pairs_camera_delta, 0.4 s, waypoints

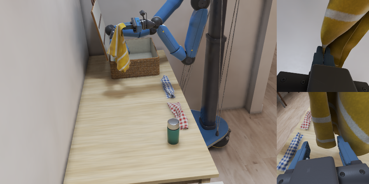R -100 -256 1696, 43 79 -44, -89 28 -36, 66. L -108 -396 1551, -98 14 -12, 18 71 -67, 6. Base. Camera 926, -6 -85 -52

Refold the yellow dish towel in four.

R: position x=+13 y=+20 z=-15 rotation rx=+0.4 ry=+0.1 rz=-0.4 | L: position x=+0 y=+0 z=+0 grip=+1 | base forward=+0 left=+0 turn_left=+0.0
